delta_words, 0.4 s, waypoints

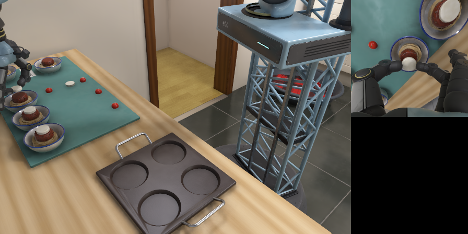R -553 487 838, 1 100 -1, -31 0 -95, 30, tips 0 -28 157, 30 101 173, 0 25 160, -30 100 174. Base. Camera 552, 0 59 81, 100 1 0

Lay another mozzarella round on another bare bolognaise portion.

R right 1 down 21 tipaway 0 close 15t500502499i500500500m500497498r500500500 B500500500
